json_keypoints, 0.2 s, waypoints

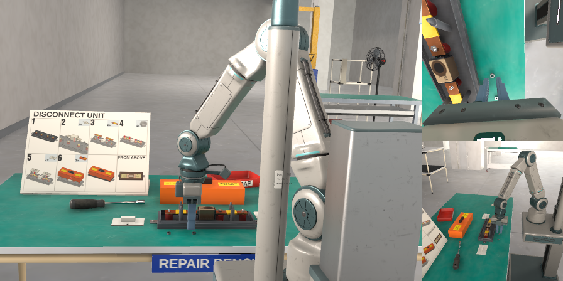R 350 259 881, 0 0 -100, -100 9 0, 16. Base. Camera -860 358 1339, 98 -12 -18, -11 -99 4
{"arm": {"points": [350.5, 259.5, 1000.6, 368.3, 257.9, 880.6, 332.4, 261.0, 880.7]}, "base": [0.0, 0.0, 0.000]}

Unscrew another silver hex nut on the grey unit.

{"arm": {"points": [357.3, 252.2, 1036.0, 375.0, 249.8, 916.0, 339.3, 254.2, 916.1]}, "base": [0.1, 0.0, 0.000]}
